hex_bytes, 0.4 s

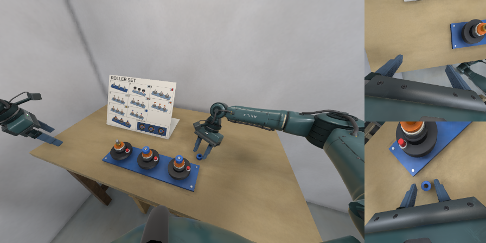R 81 449 347, -32 90 -29, -67 0 75, 44. L -512 341 346, 21 94 27, 78 0 -62, 110. Base. Camera 487, 0 61 79, 100 0 0

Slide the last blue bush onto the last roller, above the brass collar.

7A780889A800800800994800800800800800800005800800800
